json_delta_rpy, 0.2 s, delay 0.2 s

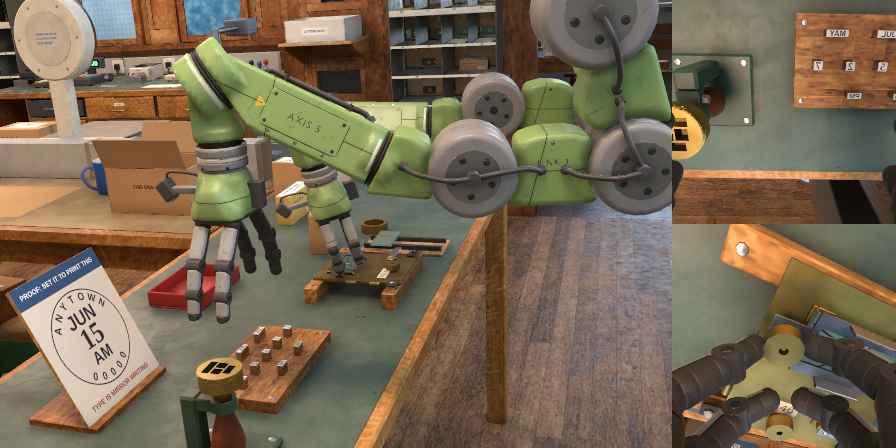R 489 -131 64, -20 -10 -97, 45 -89 0, 20, tips 19 -18 147, 18 18 147, -18 12 145, -18 -11 145. L 483 285 185, 0 0 -100, 0 -100 0, 126, tips 18 74 147, 18 -74 147, -18 -74 147, -18 74 147. Base. Camera 54 1066 535, 34 -89 -30, -94 -33 -7

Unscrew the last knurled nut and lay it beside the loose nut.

{"right": {"grip": 0.03, "thumb": {"thumb_x": 0.1, "thumb_y": 3.6, "thumb_z": -1.7}, "index": {"index_x": 0.5, "index_y": -5.3, "index_z": -2.9}, "middle": {"middle_x": 0.0, "middle_y": -5.8, "middle_z": -3.0}, "ring": {"ring_x": 0.0, "ring_y": 5.8, "ring_z": -3.1}}}
